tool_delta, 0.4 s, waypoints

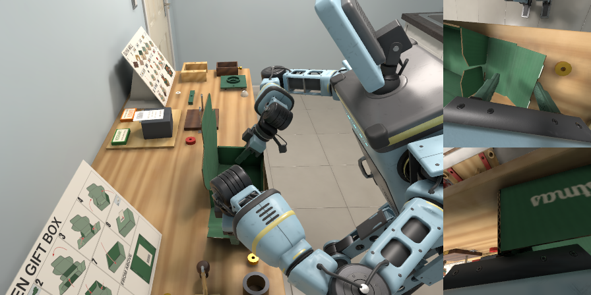R 33 700 974, -59 81 6, -10 0 -99, 10. L 10 676 641, 4 94 34, -8 35 -93, 71. Base. Camera 729, -2 56 83, 100 4 0

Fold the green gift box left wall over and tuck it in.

R506500511501495500499 L500444479502500500499 B500500500
